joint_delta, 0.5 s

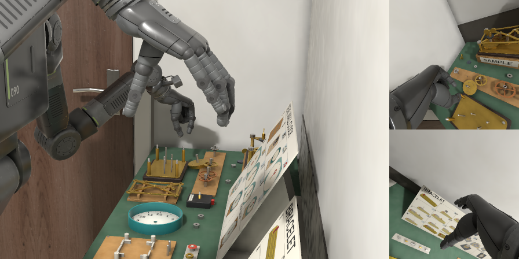R joints 77 69 -37 109 -104 100 -149, 429 -371 434, 0 0 -100, 100 0 0, 96, tips 15 -12 123, 21 106 124, 4 106 125, -13 107 122, -28 104 102. L joints -5 22 49 111 18 -83 17, 302 596 116, 14 -3 -99, -60 -80 -6, 9, tips 15 -30 124, 15 -64 125, 6 -44 74, -10 -40 66, -22 -39 59. Torso joints 386. Base. Camera 540 -1077 621, -12 95 -28, 99 13 2

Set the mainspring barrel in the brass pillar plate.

R499501500500500499500500t500500500 L625420449438195471756499t500499500i500500500m500500500r500500500l500500501 B500500500
